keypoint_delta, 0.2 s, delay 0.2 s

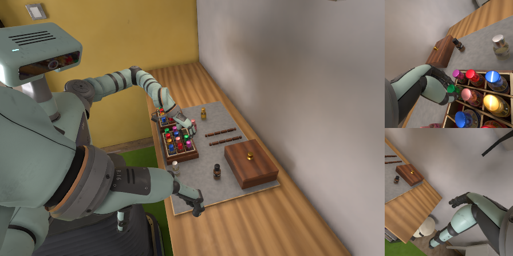R -63 266 137, 0 100 0, 96 0 27, 81, tips 13 -10 103, 18 89 104, 3 90 105. L -67 597 661, 1 100 0, -92 0 38, 16, tips 13 -25 104, 18 -54 105, 3 -52 105. Base. Camera 685, -4 64 77, 100 7 0

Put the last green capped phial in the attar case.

R500500500 L500501501496501501505501497t500503500i500497500m500497500 B500500500
